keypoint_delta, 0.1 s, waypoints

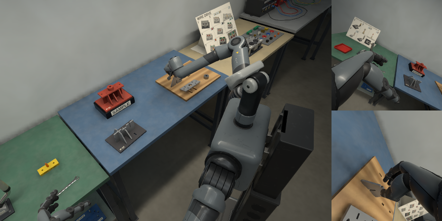R 18 862 1212, 37 86 35, -69 0 73, 22, tips 17 28 123, 25 66 124, 6 66 124, -13 41 67. L -323 647 272, 27 50 82, 96 -9 -26, 96, tips 17 13 122, 29 -106 123, 6 -107 125, -18 -107 121. Base. Camera 954, -3 70 71, 100 4 0

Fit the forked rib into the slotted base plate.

R499524500498499503504499497t500502500i500498500m500498500r500500500 L500501499501498501502498503 B500500500
